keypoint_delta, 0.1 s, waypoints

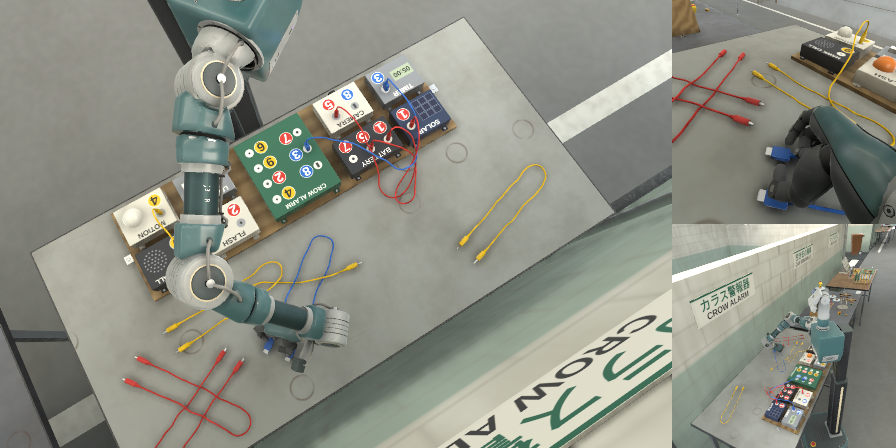R -155 1177 -21, -27 86 -43, -85 0 53, 16, tips 17 25 107, 17 68 108, 6 44 74, -10 40 66, -21 39 59. Base. Camera 1187, 0 97 24, 100 0 0

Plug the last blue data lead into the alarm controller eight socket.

R500503500505500498497500502t500500500i499500500m500500499r500500500l500500499 B500500500
